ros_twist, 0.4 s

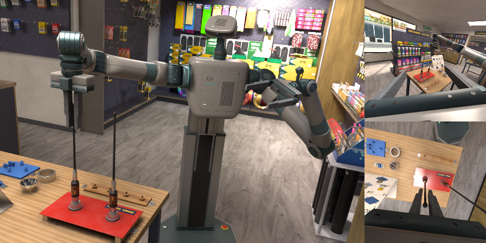R 640 -596 346, 0 1 -100, 36 93 0, 19. L 479 75 443, 37 -92 -12, -87 -39 30, 128. Base. Camera 1640 -367 695, -95 12 -30, 10 99 8

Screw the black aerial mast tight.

right_twist: {linear: {x: -0.002, y: -0.002, z: 0.001}, angular: {x: 0.00, y: 0.00, z: -0.25}}
right_gripper: {position: 0.019}
left_twist: {linear: {x: 0.000, y: 0.000, z: 0.000}, angular: {x: 0.00, y: 0.00, z: 0.00}}
left_gripper: {position: 0.128}
cmd_vel: {linear: {x: 0.000, y: 0.000}, angular: {z: 0.000}}
